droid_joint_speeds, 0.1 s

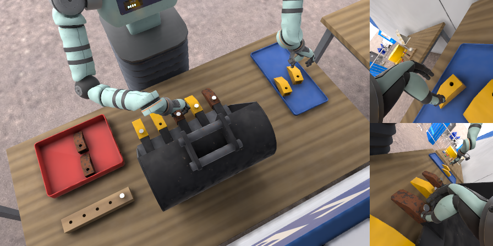R joints 31 20 -30 96 91 -100 -14, 408 -39 100, 0 0 -100, 0 100 0, 24, tips 13 21 105, 20 58 105, 5 58 105. L joints 79 78 -121 93 -145 65 -68, 433 524 87, 0 0 -100, -32 -95 0, 52, tips 12 -7 104, 18 -71 106, 3 -71 105. Torso joints 344. Base. Camera 895 -206 1051, -41 16 -90, 44 90 -4

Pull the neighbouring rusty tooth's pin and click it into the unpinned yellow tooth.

[-0.04, -0.01, 0.00, -0.03, -0.04, 0.04, -0.07, 0.80, 0.001, 0.029, 0.001, 0.000, -0.024, 0.000, 0.000, -0.025, 0.000, 0.00, 0.00, 0.00, 0.00, 0.00, 0.00, 0.00, 0.35, 0.000, 0.000, 0.000, 0.000, 0.000, 0.000, 0.000, 0.000, 0.000, 0.000, 0.000, 0.000, 0.00]
